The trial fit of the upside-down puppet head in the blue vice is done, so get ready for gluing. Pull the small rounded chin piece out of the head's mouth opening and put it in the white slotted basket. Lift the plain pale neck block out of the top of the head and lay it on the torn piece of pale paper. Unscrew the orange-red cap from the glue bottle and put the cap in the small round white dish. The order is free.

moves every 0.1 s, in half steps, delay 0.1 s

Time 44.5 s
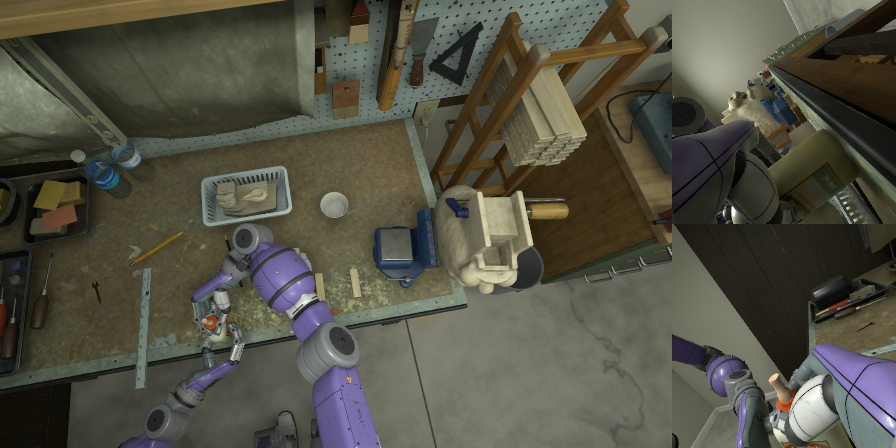C569 R433711266508546411400505494000t519538622i518555623m507546561r490544556e498684253 L435728268496503600400500496029t515478624i520434626m504435625r487435621e378711155

Ri500502500m500500501
Rt500499500i500501500
Rt499499500i500501500
Rt498491501i499507501m500500502r500499502
Rt496482501i498517501m500496506r500499505
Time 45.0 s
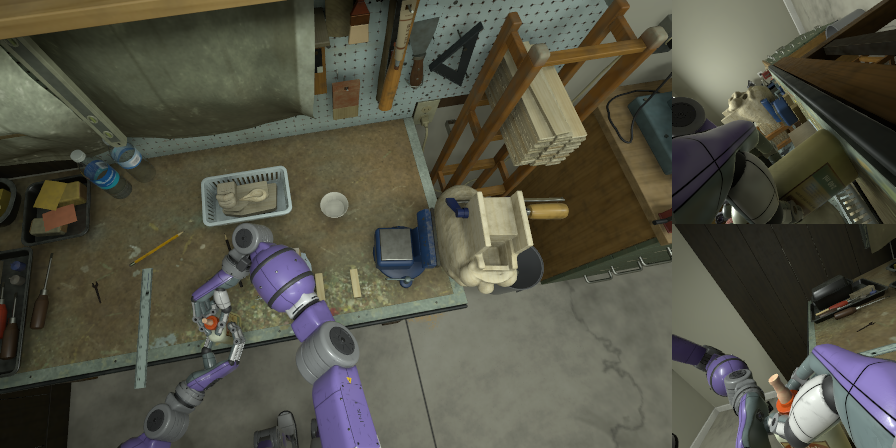C569 R433711266508546412400505494004t519535623i518561624m507547562r490543556e498684253 L435728268496503600400500496029t516478624i520434626m504435625r487435621e378711154

Rt496478502i497526501m500497511r500499505
Rt497481501i498522501m499498513r500499505
Ri499510501m499500511r500499505
Ri500500501m499501509r500498504
Ri500497500m500502508r500499503
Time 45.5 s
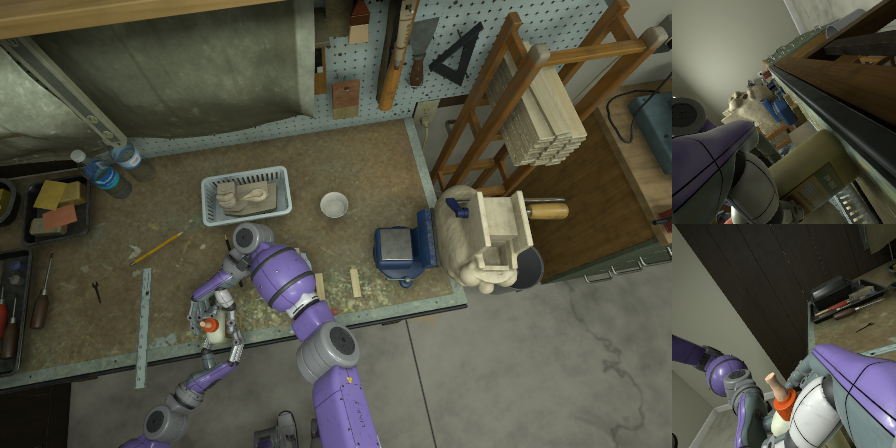C569 R434711266507546412400505494038t515510624i515584626m506543575r490541565e498684254 L434728267496503600400500496029t516479624i520434626m504435625r487436621e378711154

Rm500502506
R499500498500502500500 Lt505447473m501516493r501507498
R500486506500512500500m500501504e533508503
R503466516500526500500e563512505
R509442526500546500500e594520501
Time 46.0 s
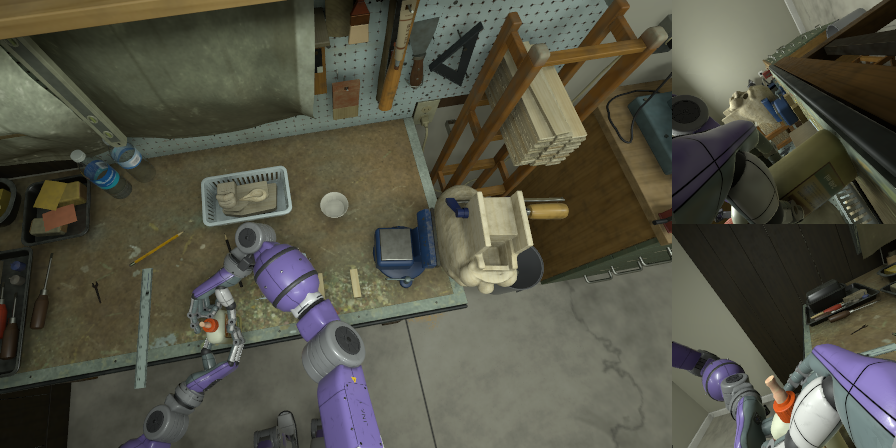C569 R433708268499547412400505504039t515510624i515583625m506544581r490541566e505685254 L434728268496503600400500496029t516478624i520434626m504435625r488436621e378711154

R513430531503560497500m500500497
R512436521509568490500m500499495
R509448507516570484500m500499494
R509458495518570479500
R507466489519568476500m500500498
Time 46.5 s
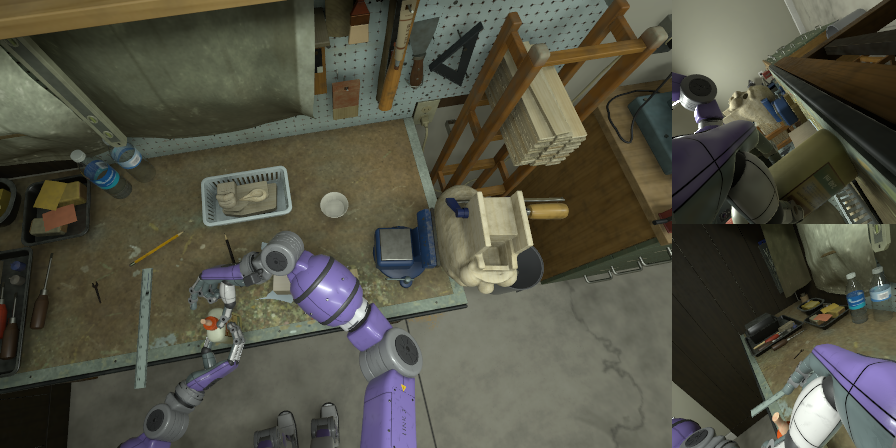C569 R435693273454561436425512566038t515510624i515583625m506543575r490541566e533688251 L435728268496503600400500496029t516478624i520434626m504435625r488436621e378710154

R503474484521568476500
R500482483523566475500
R498492484522566473500e483490512
R497500486522566471500
R495506487520562472500
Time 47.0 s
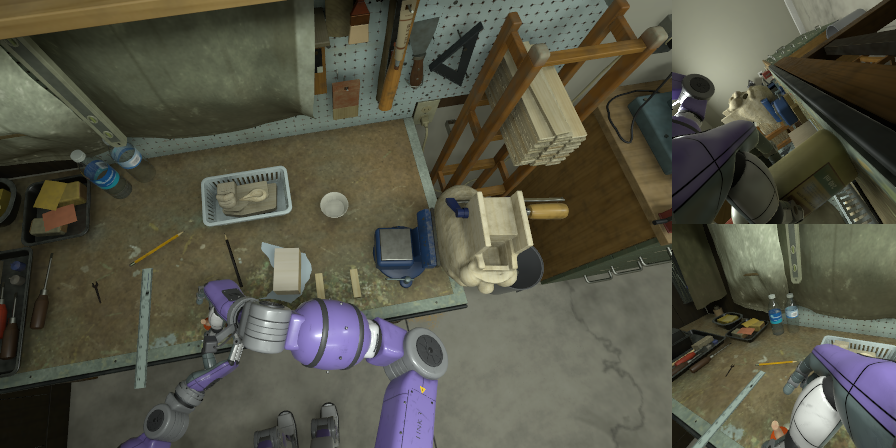C569 R435691270447583483479507598038t515510624i515583625m506543574r490541566e535684253 L435728268496503600400500496029t516478624i520434626m504435625r488436621e378711154

R495510487518556474500
R496510489514542480500
R497508492511530483500
R499506496505516490500
hold
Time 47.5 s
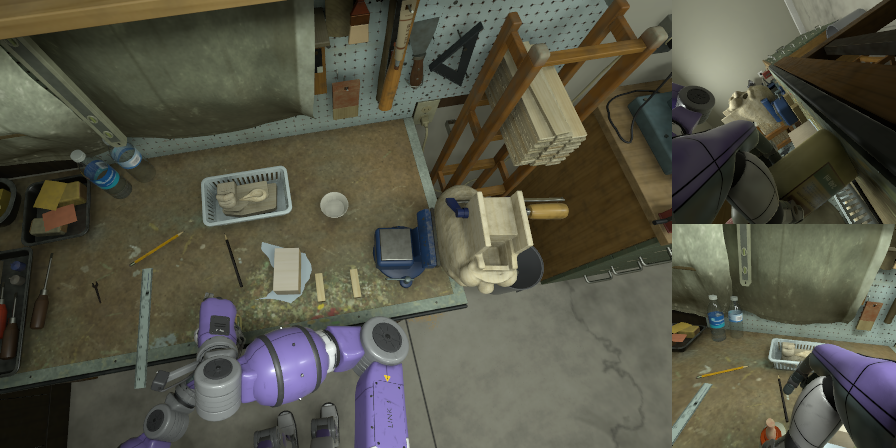C569 R434693269456590506509498600038t515510624i515583625m506543574r490541566e520683256 L434728268496503600400500496029t516478624i520434626m504435625r488436621e378711154

R500502500
hold
Lt504447473i499531485
hold
R498510501t500505500i500495500
R492526501
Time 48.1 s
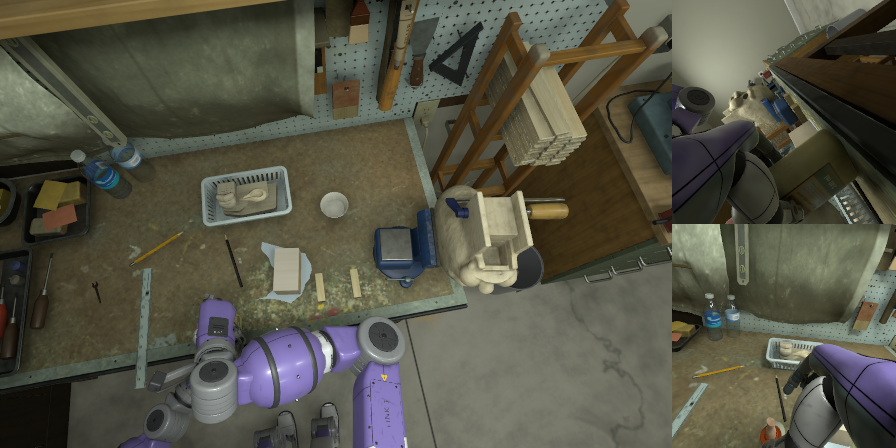C569 R434693269457590506509498600038t515510624i515583625m506543574r490541566e520684256 L435728268496503600400500496029t516479624i522435626m504435625r488436621e378711154

R487544500497498499500t500505500i500495500
R489556500t500504500i500495500
R493558498t500504500i500495500e512520487
R499548498i500495500
R500526500t500504500i500495500
